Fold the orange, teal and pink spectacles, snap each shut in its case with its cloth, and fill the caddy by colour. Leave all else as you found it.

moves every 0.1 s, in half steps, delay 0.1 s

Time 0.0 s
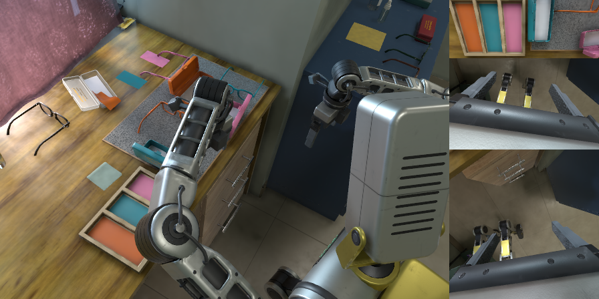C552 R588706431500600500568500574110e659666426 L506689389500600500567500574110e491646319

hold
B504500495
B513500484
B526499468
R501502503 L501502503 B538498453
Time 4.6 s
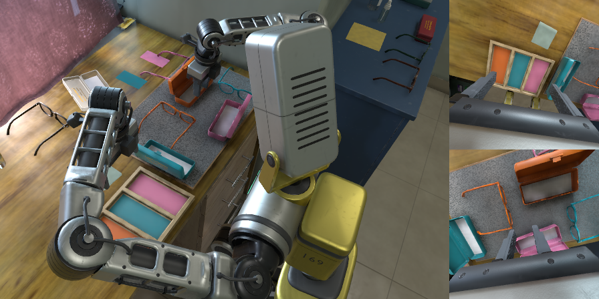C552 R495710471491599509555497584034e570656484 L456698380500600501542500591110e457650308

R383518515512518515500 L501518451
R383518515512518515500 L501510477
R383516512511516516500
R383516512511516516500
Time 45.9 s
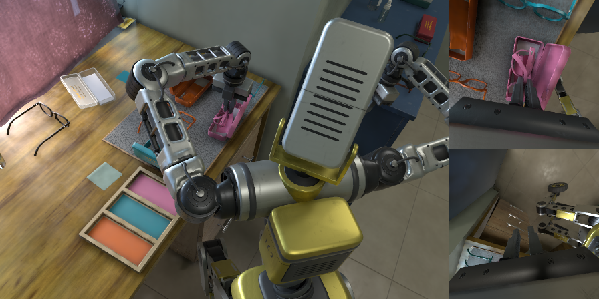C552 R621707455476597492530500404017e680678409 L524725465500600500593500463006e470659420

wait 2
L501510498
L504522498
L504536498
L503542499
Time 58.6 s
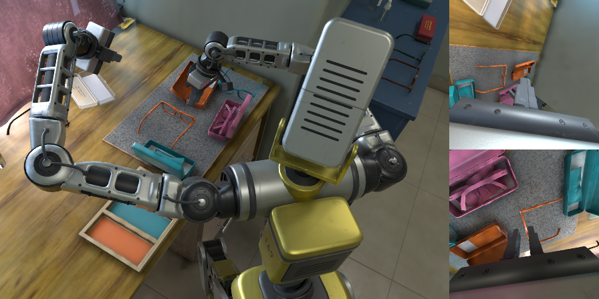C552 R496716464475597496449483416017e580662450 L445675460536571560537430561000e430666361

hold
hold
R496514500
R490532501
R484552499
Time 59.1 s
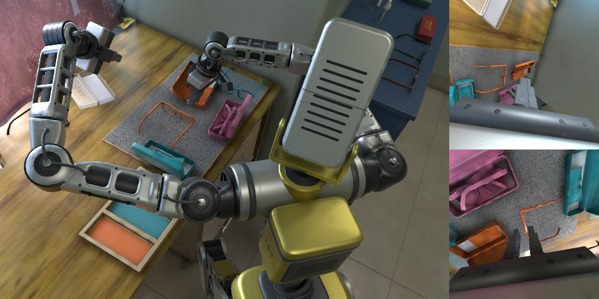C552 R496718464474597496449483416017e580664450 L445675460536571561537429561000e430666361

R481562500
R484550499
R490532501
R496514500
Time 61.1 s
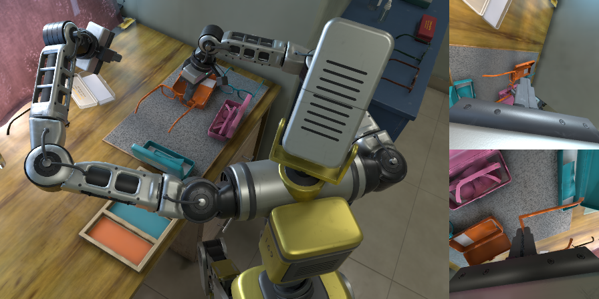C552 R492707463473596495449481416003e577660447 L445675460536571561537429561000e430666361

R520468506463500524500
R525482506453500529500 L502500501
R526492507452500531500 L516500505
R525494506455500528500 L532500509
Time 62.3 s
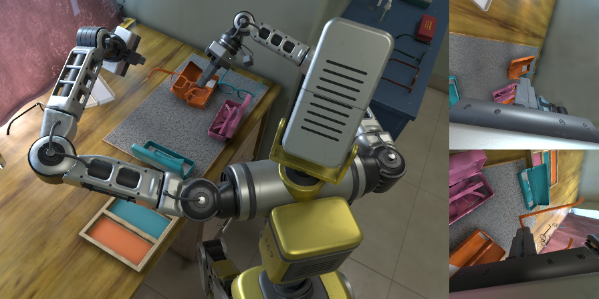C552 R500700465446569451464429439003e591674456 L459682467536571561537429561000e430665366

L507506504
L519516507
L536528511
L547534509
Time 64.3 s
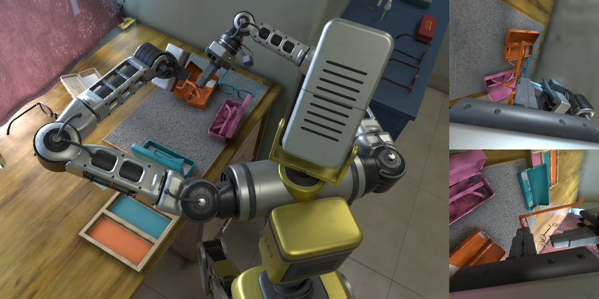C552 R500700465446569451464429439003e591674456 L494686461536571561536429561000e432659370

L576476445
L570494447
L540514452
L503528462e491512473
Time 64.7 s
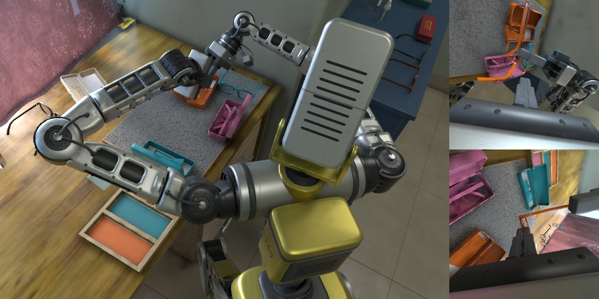C552 R500700465446569451464429439003e591674456 L508684449536571561537429561000e434656370

L471526486
L455516514
L445516541
L445522555
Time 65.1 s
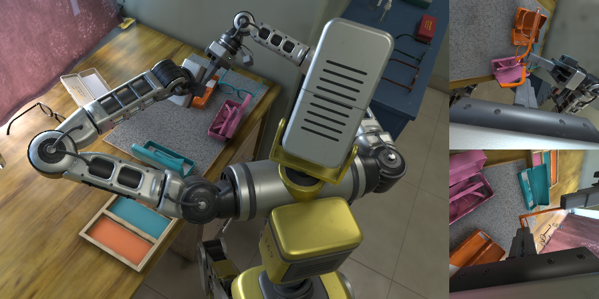C552 R500700465447569451464429439003e591674456 L501688449536571561537429561000e432659365

L460532562
L477540561
L491536547
L499524531
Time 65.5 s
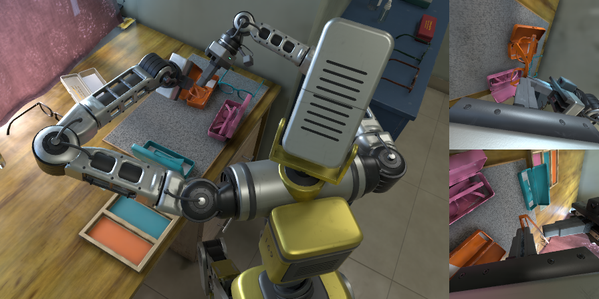C552 R500700466447569452464429439003e591674456 L493695462537571560537430561000e431662370

L503512514
hold
hold
hold
hold
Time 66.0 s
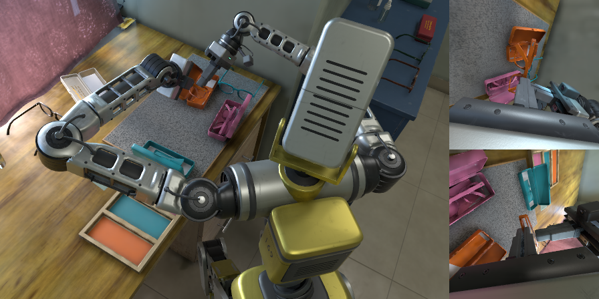C552 R500700466447569452463430439003e591674456 L494697465536571561537429561000e432662373

L494500501498504496522
L489498502495508492500
L482494505495512490500
L482492502493514488500
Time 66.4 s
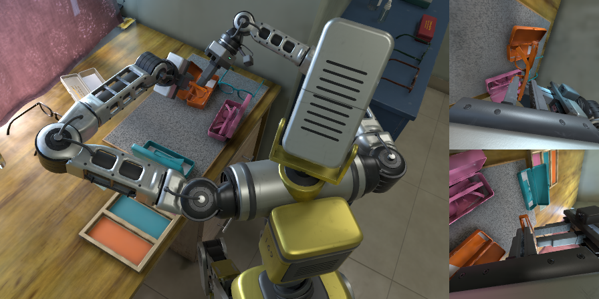C552 R500700465446569451464429439003e591674456 L492697465541571558536429561022e432663372

L483494501493512488500
L486494503497510491500e500500500
L492498502498506496500e502494501
L499500502
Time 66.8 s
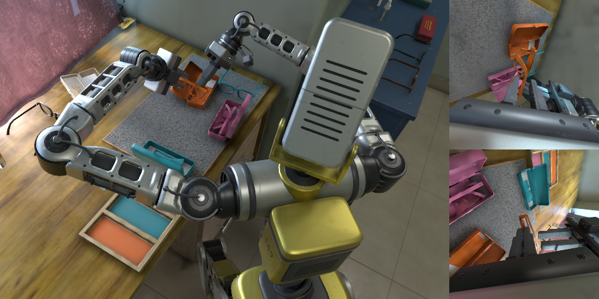C552 R500700465447569451464429439003e591674456 L489696466551569551536429560022e431665372

L507508504
L511514509
L513518513
L511516512
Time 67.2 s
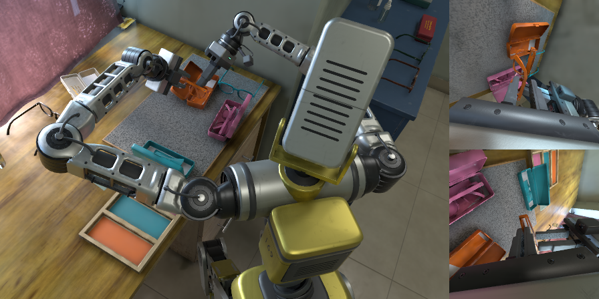C552 R500700465447569451464429439003e591674456 L490698467551570551537429560022e432665373

L507510507
L503504502
hold
L500500500500500500478
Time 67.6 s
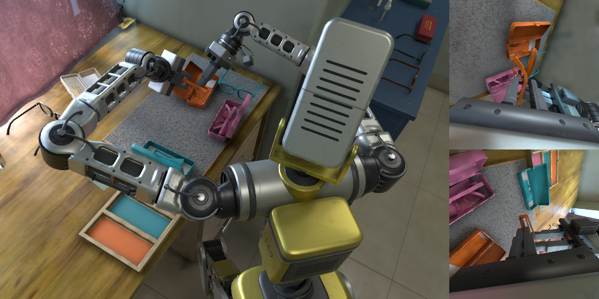C552 R500700465447569451464429439003e591674456 L492699468551569551537429560022e432665375

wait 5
R500498500500500500513
hold
hold
hold
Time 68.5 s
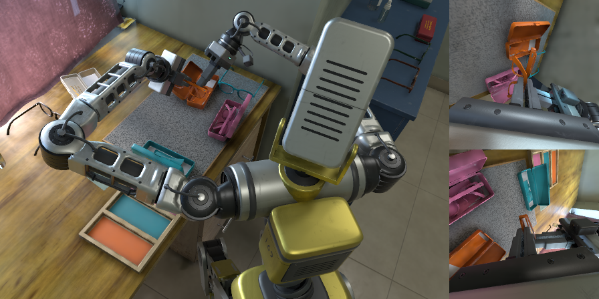C552 R500700465447569451463429439003e591674456 L492699468551569551536429560006e432665375

hold
hold
hold
hold
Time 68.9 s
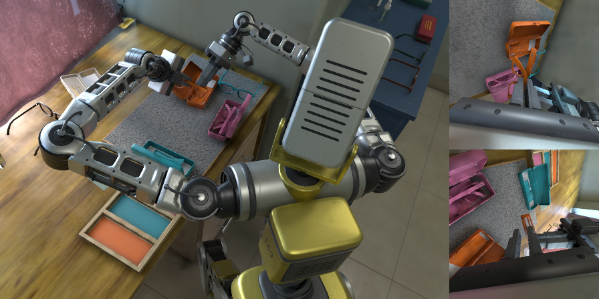C552 R500700466447570452463430439016e591674456 L491699468552569550536429560006e432665375

R503492502
R511482509
R535472520502500497500 L500504504497496501500
R565472528509500489500 L502504511493488500500
R593484529519500479500e558458506 L503502521486474496500
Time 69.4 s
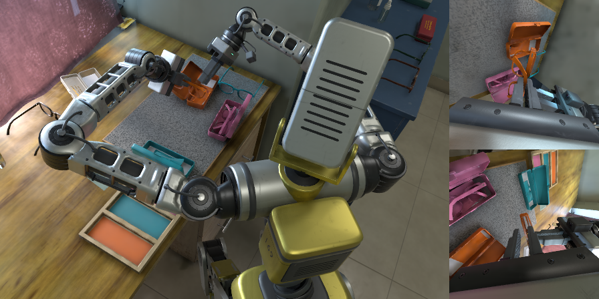C552 R505696469448571453462431438016e595670456 L491700469550570551535430562006e433664377

R607496526526500471500e574450500 L503504533478460493500
R614504523528500468500e576456497 L503506540473450494500
R616506523529500466500 L505508544468444494500
R616506523529500466500 L505506544469442492500
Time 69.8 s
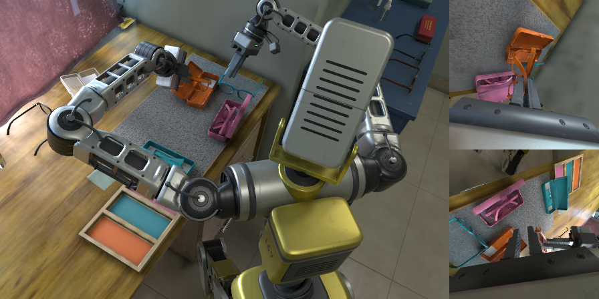C552 R525695474462586466451450428016e607663456 L492701475540576552514439578006e436659383

R616504523529498466500 L503506543469442492500
R616504523529498466500 L504508541469442492500
R614502523529500466500 L506508542468442491500
R595500519525500473500 L506508539468442491500
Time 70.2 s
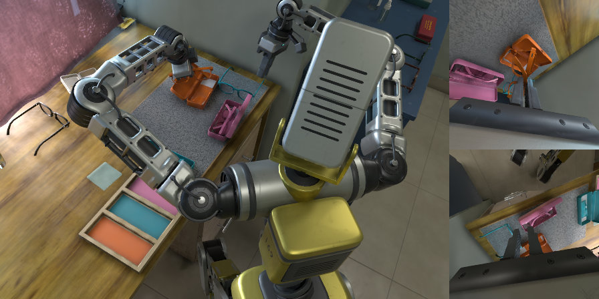C552 R550696479484598486443480420016e622656454 L493702484524586546475459588006e446650395

R565500513516500482500 L506508539469444492500e568482561
R536500507508500488500 L508510539468444494500
R515500503 L508514539468442494500
R502500501501500498500 L508524536471446493500
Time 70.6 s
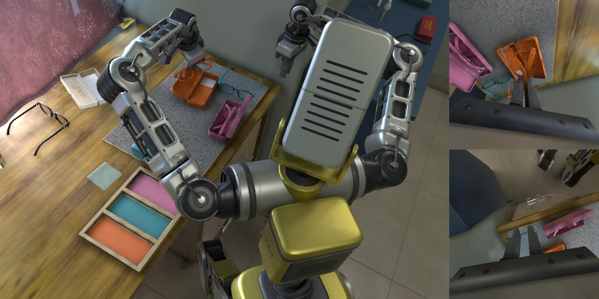C552 R566696482500600500441499419016e630653451 L495704494511595529434485573006e465648412

L507534533474452493500
L505552525480464494500
R500500500 L501574513489480498500
L500576504
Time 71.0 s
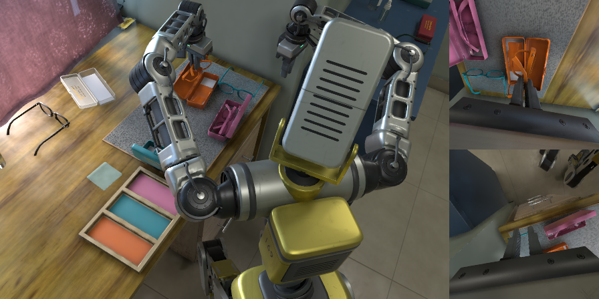C552 R566696482500600500441500419016e630653451 L496712499509598516415499552006e474654421

L499558502
L499532502
L500514500
hold
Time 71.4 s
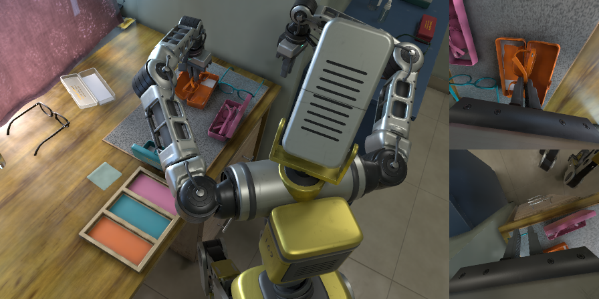C552 R566696482500600500441500419016e630653451 L496724500508599515413500549006e474660423

hold
hold
L508500498500492500500
L518504498500484500500
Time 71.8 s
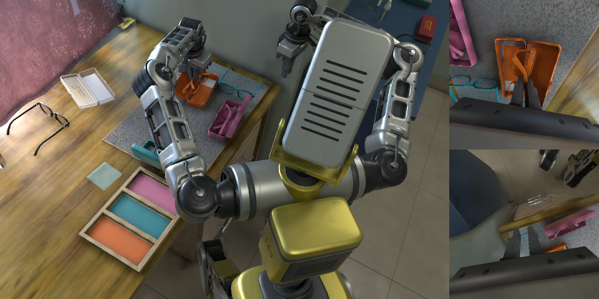C552 R566696482500600500441500419016e630653451 L496725500508599515413500549006e474660423

L530510498500478500500
L532516499500476500500
L520530499500484500500
L508540498
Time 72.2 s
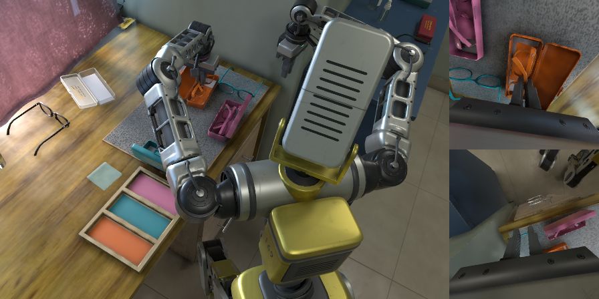C552 R566696482500600500441500419016e630653451 L502729499506599516406500534006e477660424

L501538498
L500526500500500500510
L499512502500498500507
hold
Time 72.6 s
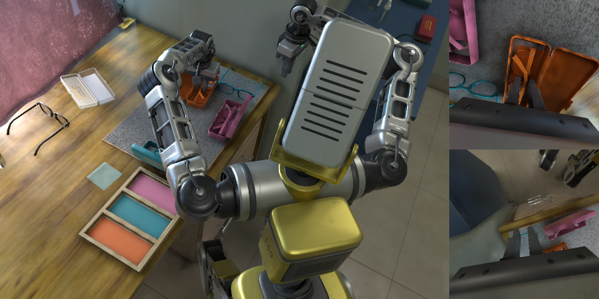C552 R566696482500600500441500419016e630653451 L502734499506599516406500534013e476662424

hold
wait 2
L500486500
L500470500500500500523
L498446499501500498500
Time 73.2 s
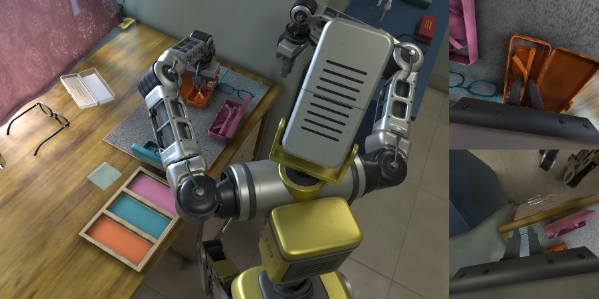C552 R566696482500600500441500419016e630653451 L502734499506599516406500533013e476662424

L489432498502500494500
L469440497503500485500
L446462496503498473500
L425482494504498464500
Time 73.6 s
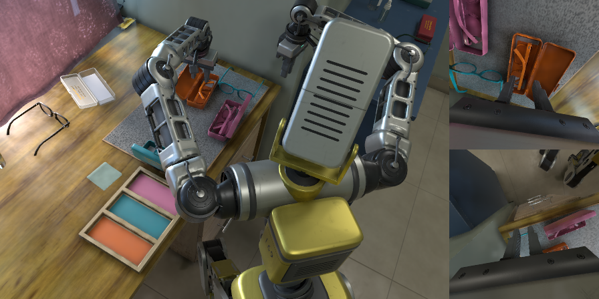C552 R566696482500600500441500419016e630653451 L498720499513598518406507533036e469658420

L418492495504498460500
L432502494504498464500
L455510500503498473500
L487528506501498487500
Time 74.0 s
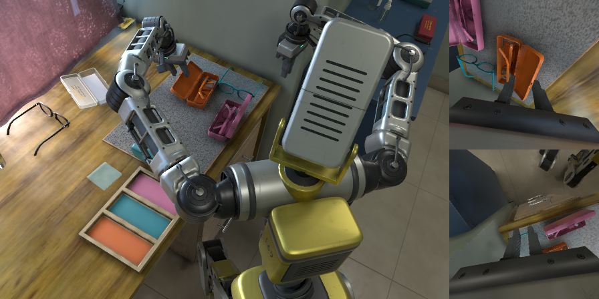C552 R566696482500600500441500419016e630653451 L483719498538590521410530532036e457666414

L510544511500498496500
L520544510
L516532508500500500500
L516514501
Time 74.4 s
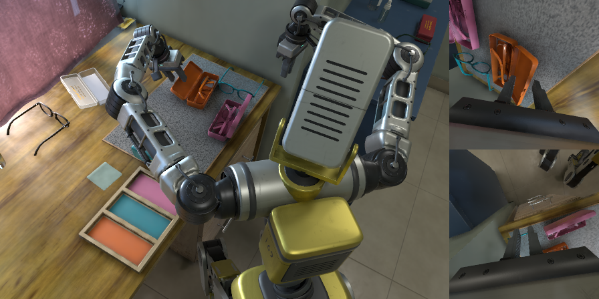C552 R566696482500600500441500419016e630653451 L484727500542588522411534531036e458671416

L519496496
L519482493502500504500
L519478493501500506500
L519478493502500508500
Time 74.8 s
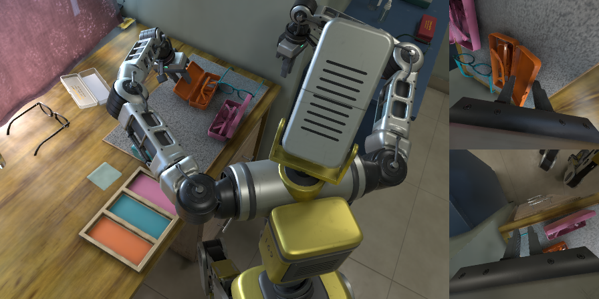C552 R566696482500600500441500419016e630653451 L488726499540589522411532532036e458668415

L520480494503500509500
L522482492504500512500
L522486492505500515500
L522488492506500516500
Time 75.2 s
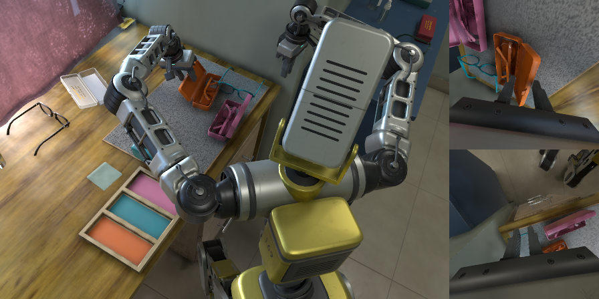C552 R566696482500600500441500419016e630653451 L492722498534591524409526532036e458664414

L519492493506500513500
L510496495502500508500
L504498498501500503500
hold
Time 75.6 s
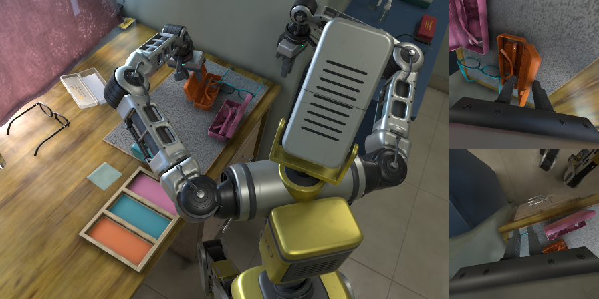C552 R566696482500600500441500419016e630653451 L495721496525593527407516533036e459658413

hold
R490506505502498501500 L499484502
R475512513502496504500 L497466501
R454522523503494507500 L494444498499500497500
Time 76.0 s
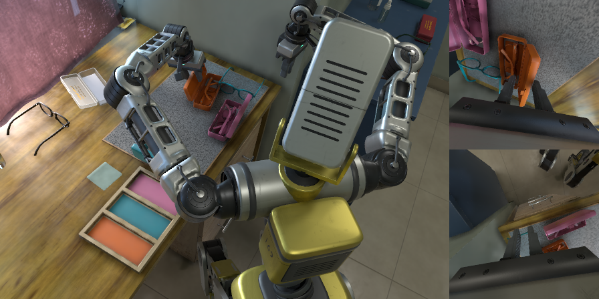C552 R564697483499600501442500419016e628654451 L495718496525593527407516533036e459657413

R437530531503490509500 L487434491497500493464
R424538537502488511500 L466440476491496480500
R418540538504488512500 L447454456486492467500
R416540538506488513500 L433460445482488458500
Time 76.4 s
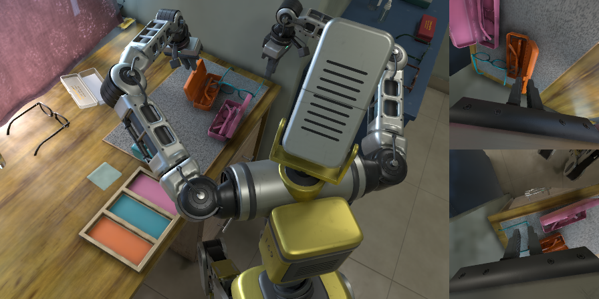C552 R553703488493600502447498415016e620657454 L492707494531592525408523531000e457655410

R417538539506488513500 L430460438480488454500
R423538538504490512500 L428458439481488452500e452522452
R430536535504490512500 L426458441481488452500
R448526526503492509500 L428456439481488452500
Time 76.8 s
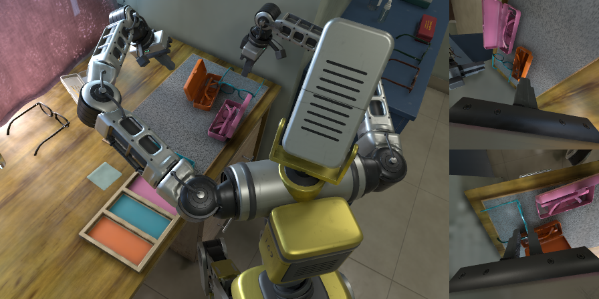C552 R533712497483599504456496411016e601666456 L475697480561577517421559516000e443661397

R466516516504496505500 L426456438479488451500
R483506508503498502500 L426456441480490454500
L432458447482490458500
L449468460486492467500
